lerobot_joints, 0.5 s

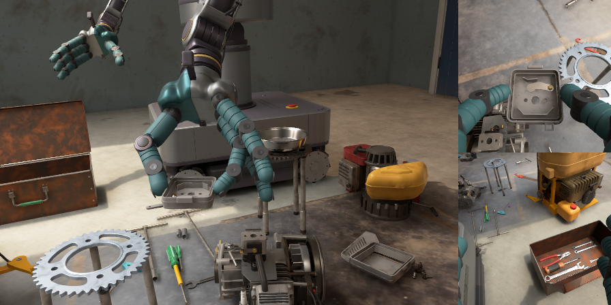R joints 69 94 31 89 3 30 -50, 523 -92 478, 24 87 -43, 96 -28 -4, 202, tips 0 -119 232, 37 116 235, 0 116 235, -37 116 235. L joints 93 94 29 78 -9 -53 53, 316 851 330, 26 71 -65, 94 -35 0, 74, tips 0 53 232, 37 -126 231, 0 -49 234, -37 -126 231. Torso joints 41. Camera 401 1427 566, -25 -92 -31, -96 27 -5
{"right_j1.pos": 69.0, "right_j2.pos": 94.0, "right_j3.pos": 30.6, "right_j4.pos": 89.3, "right_j5.pos": 2.8, "right_j6.pos": 30.0, "right_j7.pos": -49.9, "right_grip.pos": 100, "right_thumb_x.pos": 0.0, "right_thumb_y.pos": -119.0, "right_thumb_z.pos": 232.1, "right_index_x.pos": 36.8, "right_index_y.pos": 116.3, "right_index_z.pos": 234.7, "right_middle_x.pos": 0.0, "right_middle_y.pos": 116.3, "right_middle_z.pos": 234.7, "right_ring_x.pos": -36.8, "right_ring_y.pos": 116.3, "right_ring_z.pos": 234.7, "left_j1.pos": 93.3, "left_j2.pos": 94.0, "left_j3.pos": 29.2, "left_j4.pos": 77.7, "left_j5.pos": -9.2, "left_j6.pos": -53.0, "left_j7.pos": 53.0, "left_grip.pos": 37, "left_thumb_x.pos": 0.0, "left_thumb_y.pos": 53.2, "left_thumb_z.pos": 231.6, "left_index_x.pos": 36.8, "left_index_y.pos": -126.0, "left_index_z.pos": 231.3, "left_middle_x.pos": 0.0, "left_middle_y.pos": -49.4, "left_middle_z.pos": 234.5, "left_ring_x.pos": -36.8, "left_ring_y.pos": -126.0, "left_ring_z.pos": 231.3, "t1.pos": 41.1}

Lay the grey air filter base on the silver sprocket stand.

{"right_j1.pos": 69.0, "right_j2.pos": 94.0, "right_j3.pos": 30.6, "right_j4.pos": 89.3, "right_j5.pos": 2.8, "right_j6.pos": 30.0, "right_j7.pos": -49.9, "right_grip.pos": 100, "right_thumb_x.pos": 0.0, "right_thumb_y.pos": -119.0, "right_thumb_z.pos": 232.1, "right_index_x.pos": 36.8, "right_index_y.pos": 116.3, "right_index_z.pos": 234.7, "right_middle_x.pos": 0.0, "right_middle_y.pos": 116.3, "right_middle_z.pos": 234.7, "right_ring_x.pos": -36.8, "right_ring_y.pos": 116.3, "right_ring_z.pos": 234.7, "left_j1.pos": 88.0, "left_j2.pos": 94.9, "left_j3.pos": 30.2, "left_j4.pos": 71.8, "left_j5.pos": -6.8, "left_j6.pos": -49.0, "left_j7.pos": 50.9, "left_grip.pos": 29, "left_thumb_x.pos": 0.0, "left_thumb_y.pos": 41.4, "left_thumb_z.pos": 229.8, "left_index_x.pos": 36.9, "left_index_y.pos": -125.6, "left_index_z.pos": 231.4, "left_middle_x.pos": 0.0, "left_middle_y.pos": -31.5, "left_middle_z.pos": 230.6, "left_ring_x.pos": -36.9, "left_ring_y.pos": -124.7, "left_ring_z.pos": 231.5, "t1.pos": 41.1}
